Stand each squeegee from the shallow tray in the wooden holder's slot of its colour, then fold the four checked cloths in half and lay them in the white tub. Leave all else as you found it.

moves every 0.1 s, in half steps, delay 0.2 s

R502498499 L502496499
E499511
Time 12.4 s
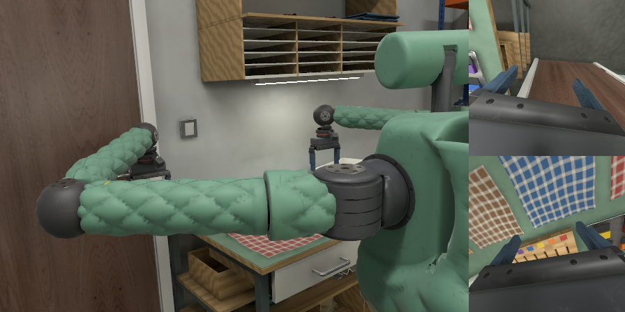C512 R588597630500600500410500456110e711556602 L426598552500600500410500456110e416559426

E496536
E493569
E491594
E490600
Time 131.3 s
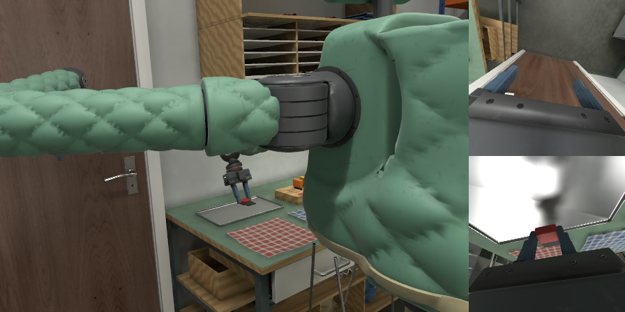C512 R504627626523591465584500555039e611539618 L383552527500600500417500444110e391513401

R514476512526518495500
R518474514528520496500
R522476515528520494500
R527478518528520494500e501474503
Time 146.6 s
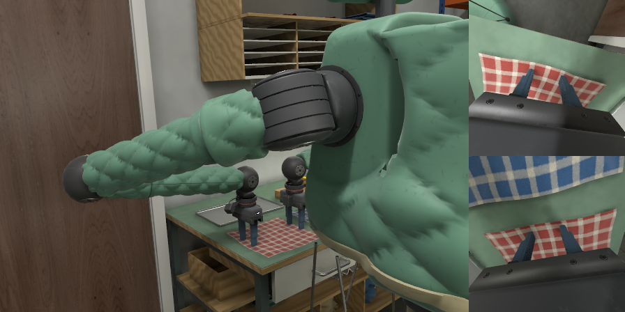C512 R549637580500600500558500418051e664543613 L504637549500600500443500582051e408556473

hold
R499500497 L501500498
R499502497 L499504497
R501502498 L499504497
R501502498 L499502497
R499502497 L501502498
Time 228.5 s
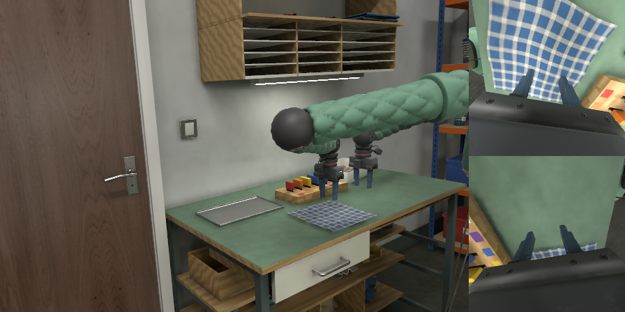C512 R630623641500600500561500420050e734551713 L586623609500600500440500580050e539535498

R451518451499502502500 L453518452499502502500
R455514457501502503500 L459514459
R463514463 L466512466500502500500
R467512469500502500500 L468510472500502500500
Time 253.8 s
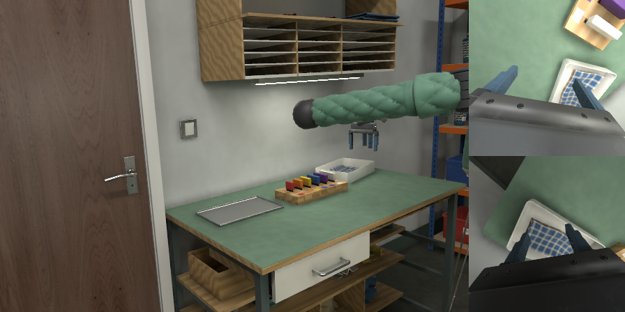C512 R675602760500600500499500400070e795533720 L651594701500600499426500567110e569536604

R454520496500534500500
R455522499500536500500
R457524499500536500500
R459526500502534501500
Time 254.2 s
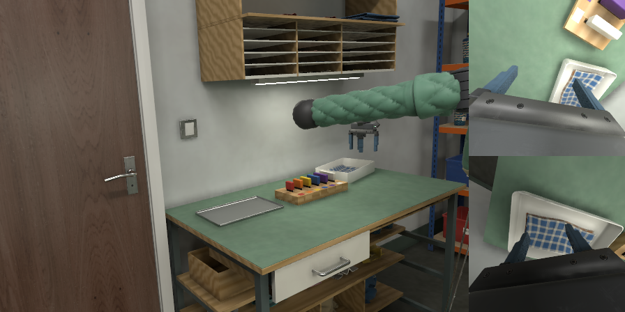C512 R665607760500600500475500403070e785535721 L651594701500600499426500567110e569536604

R460526498502532501500
R460526498500530500500
R461530501500526500500
R464536502502520501500e440526494
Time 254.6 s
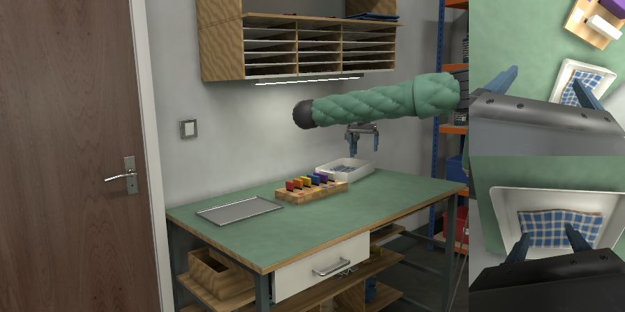C512 R657613761500600500454500411070e776539721 L651594701500600499426500567110e569536604

R469540502502516501500e444522494
R474538504500514500500e445526492
R478534502500510500500
R482526501502508501500
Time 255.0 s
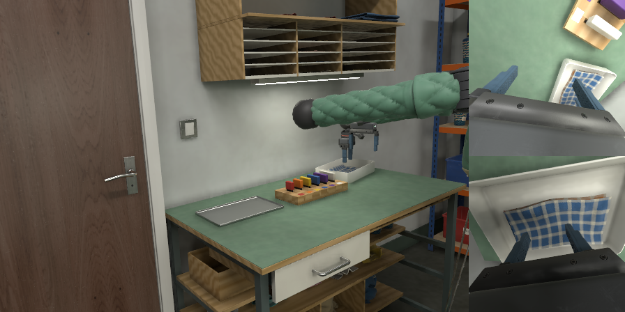C512 R649621762500600500438500421070e768543720 L651594701500600499426500567110e569536604

R487520501502506501500
R490512498500504500500
R494504498
R498500499500502500500
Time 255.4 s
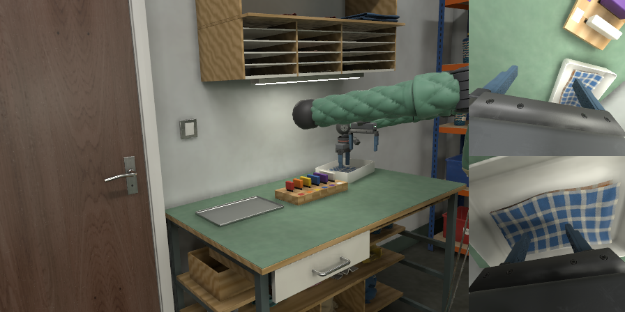C512 R645628763500600500433500426070e762547719 L651594701500600499426500567110e569536605

hold
hold
hold
R498496499
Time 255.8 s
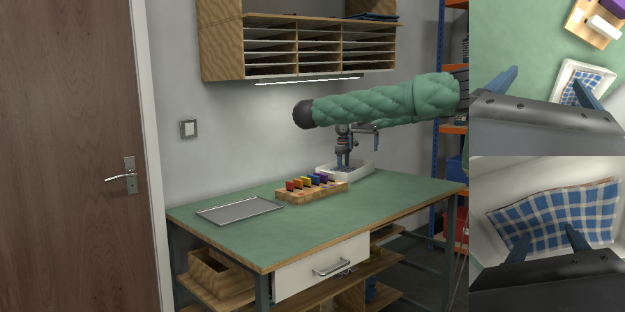C512 R644629763500600499432499427070e761548719 L651594701500600499426500567110e569536604

R495496502
R492498503
R491498505
R491498505
R491498505
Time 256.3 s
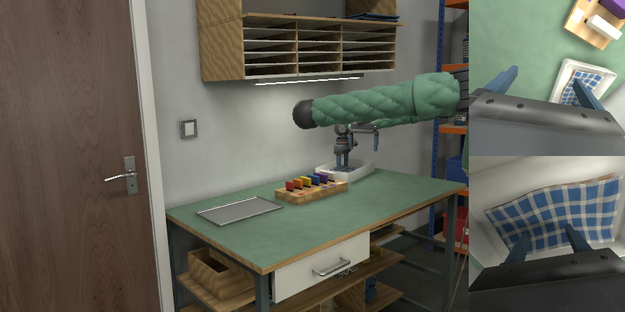C512 R643630764500600499432499427070e760548719 L651594701500600499426500567110e569536604

R491498505
R493498506
R493498506
R491500505
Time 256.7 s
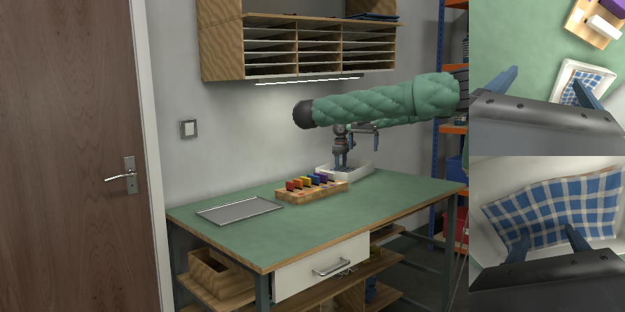C512 R641630765500600499432499427070e757548719 L651594701500600499426500567110e569536605

R492500503
R492500503
R492500503
R493500501
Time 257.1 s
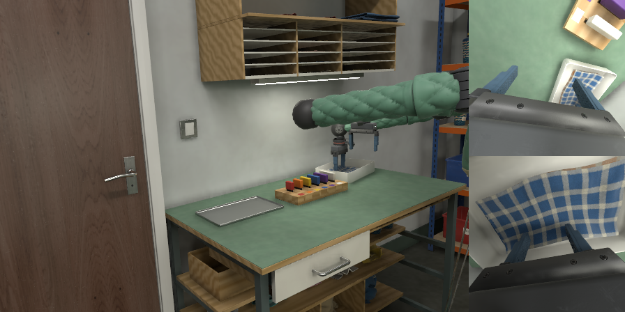C512 R640631767500600499432499427070e755549718 L651594701500600499426500567110e569536605

R497500503503500499500
R497500503
R495500502
R495502502
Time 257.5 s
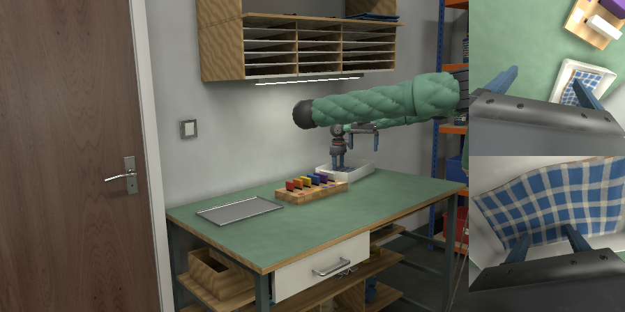C512 R638632768500600500432500427070e753549718 L651594701500600499426500567110e569536605

R495502502
R496500500
R496500500
R496500498
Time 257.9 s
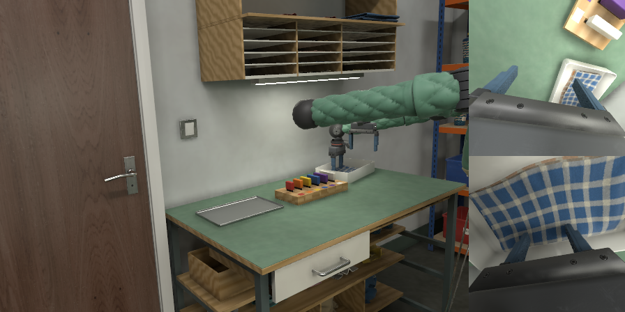C512 R638633769500600500432500427070e751550717 L651594701500600499426500567110e569536605

R496500498
R498500499
R497500501
R497500501
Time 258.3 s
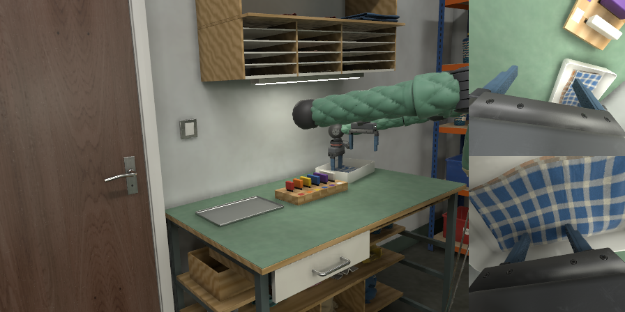C512 R637634770500600500432500427070e750550717 L651594701500600499426500567110e569536605

R498502499
R498502499500500500500
R499502497
R499502497
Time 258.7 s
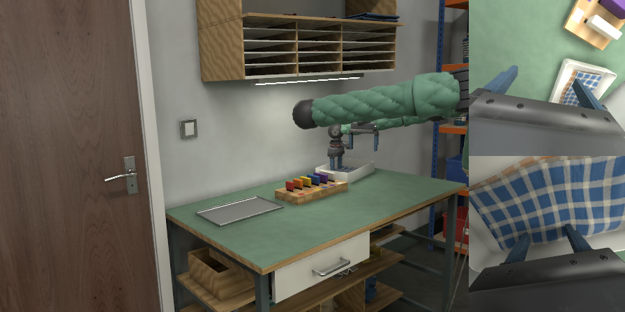C512 R636634770500600500432500427070e749550717 L651594701500600499426500567110e569536605

R501502498
R499500497
R499498497
hold
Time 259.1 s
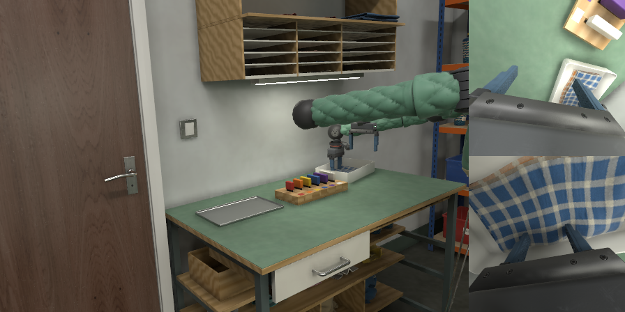C512 R636635770500600500432500427070e749551717 L651594701500600499426500567110e569536605

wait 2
R500494496e472504495
R500490496e474500496
R501480498
R501472498
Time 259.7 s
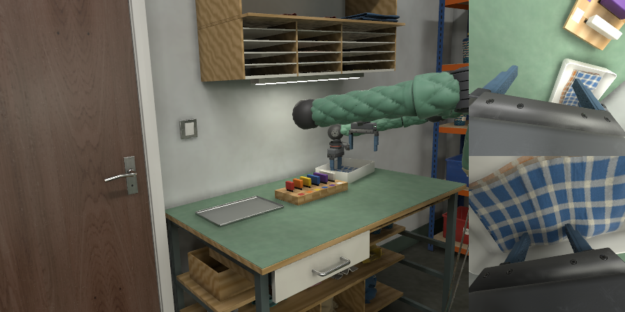C512 R636635770500600500432500427070e748551717 L651594701500600499426500567110e569536605

R501466498
R501464498
R501462498
R499462497
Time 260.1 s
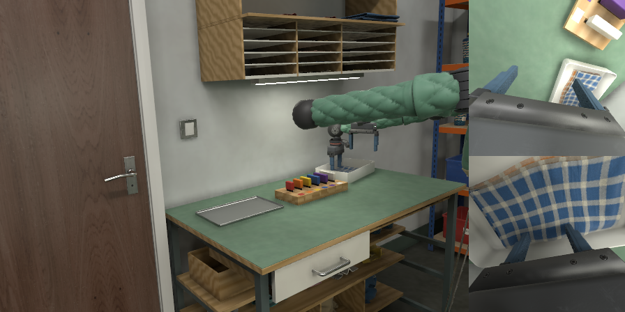C512 R636631770500600500432500426070e749548717 L651594701500600499426500567110e569536605

R500462496
R500462496
R499462497e479488498
R499462497
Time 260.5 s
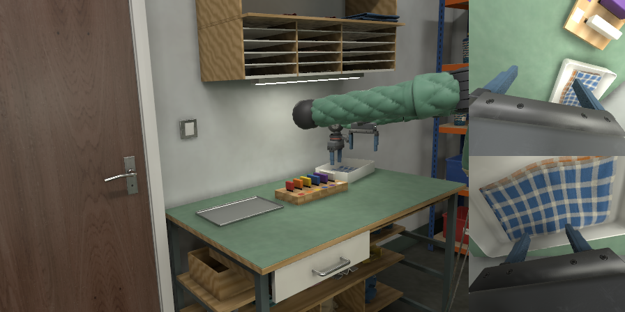C512 R636624770500600500432500427070e751545718 L651594701500600499426500567110e569536605

R499466497
R500472496
R501476498
R501484498
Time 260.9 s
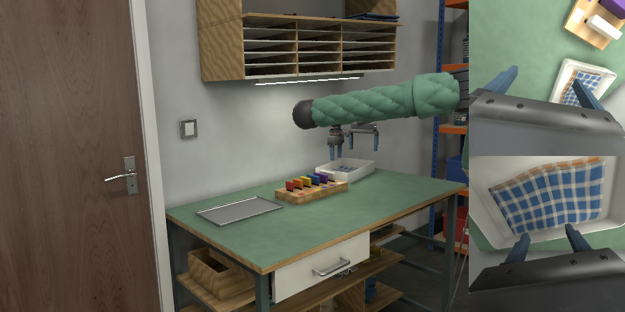C512 R636618770500600500432500427070e752542719 L651594701500600499426500567110e569536605

hold
hold
hold
R505494498500500500539
R510492496
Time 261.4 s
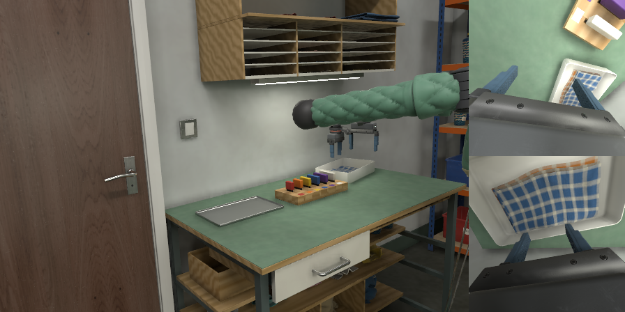C512 R636614770500600500432500427070e752541719 L651594701500600499426500567110e569536605

R521488496
R530484495
R542480498
R554478496
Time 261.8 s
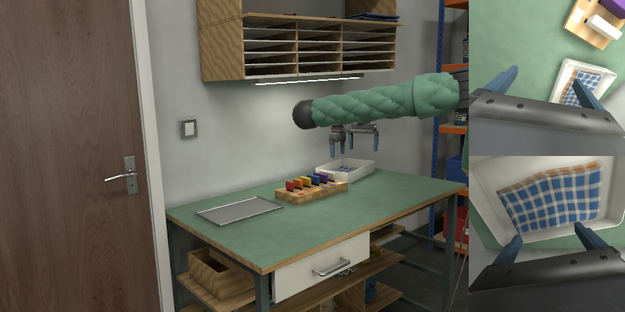C512 R639613770500600500432500427110e755540720 L651594701500600499426500567110e569536605

R562476498e542490504
R569474496
R571470497
R569472496
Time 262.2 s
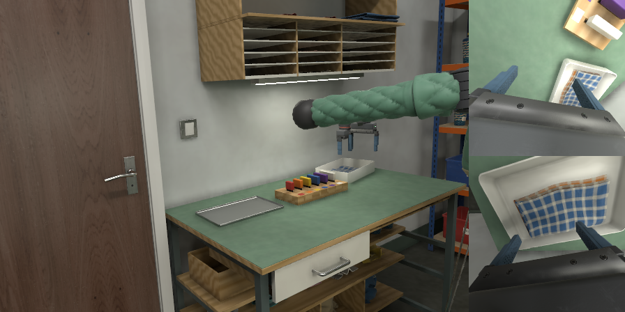C512 R651609770500600500432500427109e766538721 L651594701500600499426500567110e569536605

R566472497
R567474495
R569472496
R569472496
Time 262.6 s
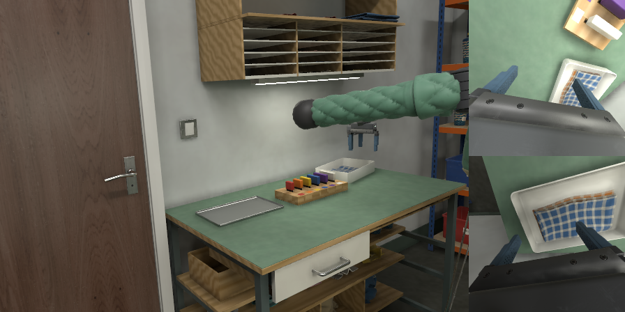C512 R665604770500600500432500426109e781535721 L651594701500600499426500567110e569536604

R569472496e545488495
R569472496
R569472496
R569474496
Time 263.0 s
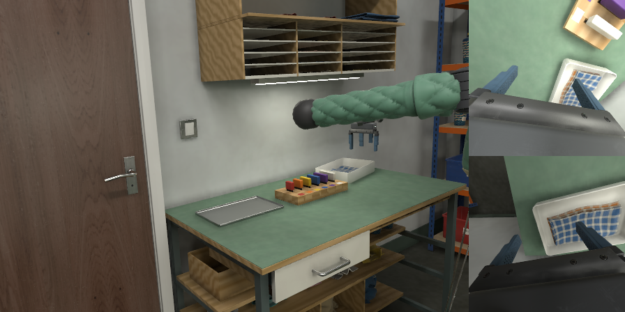C512 R680599770500600500432500426109e795533720 L651594701500600499426500567110e569536604

R564474496
R558476496
R545480495
R536482498
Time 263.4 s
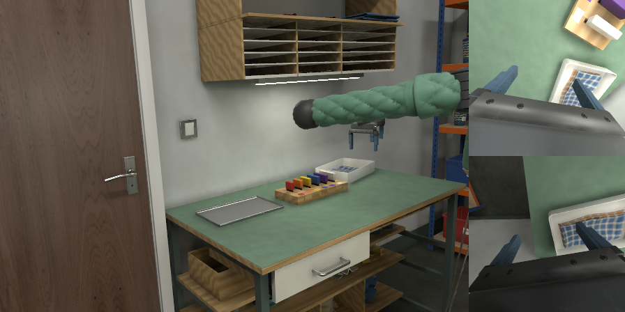C512 R692595770500600500432500427109e808530717 L651594701500600499426500567110e569536604

R523486497
R514492497
R506496496
R502496496
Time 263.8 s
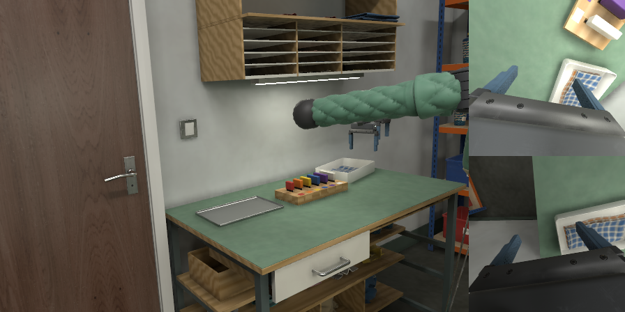C512 R700592770500600500432500426109e815529715 L651594701500600499426500567110e569536604

hold
hold
hold
hold
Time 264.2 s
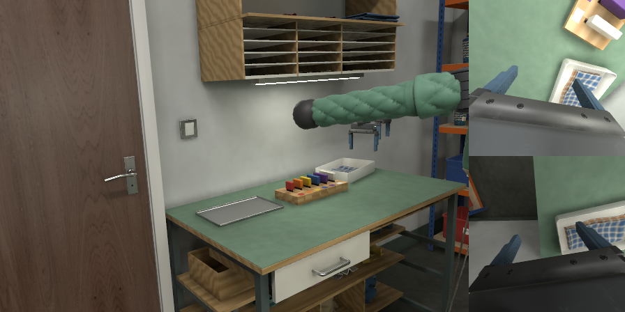C512 R701592770500600500432500427109e816529715 L651594701500600499426500567110e569536604

hold
hold
hold
hold
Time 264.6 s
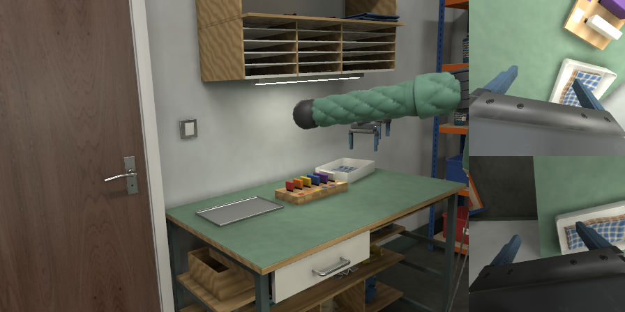C512 R701592770500600500432500427109e816529715 L651594701500600499426500567110e569536604

done
